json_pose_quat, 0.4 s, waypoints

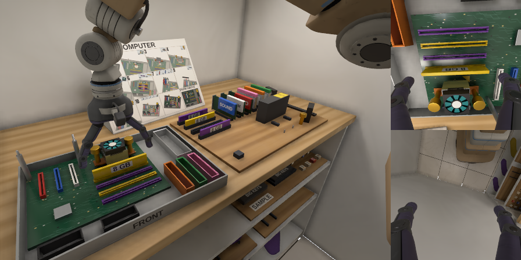R 404 -243 379, 0 0 -100, 0 100 0, 126, tips 0 -74 146, 0 74 147. L -125 692 71, 0 0 -100, -95 31 1, 126, tips 0 79 143, 0 -78 143. Base. Camera -356 288 378, 70 53 -49, 61 -79 2
{"right": {"position": [0.404, -0.243, 0.379], "rotation": [0.001, 0.000, -1.000, 0.000], "gripper": 0.126, "thumb": [0.000, -0.074, 0.146], "index": [0.000, 0.074, 0.147]}, "left": {"position": [-0.125, 0.692, 0.071], "rotation": [0.001, 0.587, -0.809, -0.003], "gripper": 0.126, "thumb": [0.000, 0.079, 0.143], "index": [0.000, -0.078, 0.143]}, "base": [0.000, 0.000, 0.000]}

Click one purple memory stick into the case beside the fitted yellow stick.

{"left": {"position": [-0.080, 0.681, 0.086], "rotation": [0.001, 0.594, -0.804, -0.002], "thumb": [0.000, 0.081, 0.142], "index": [0.000, -0.081, 0.142]}}
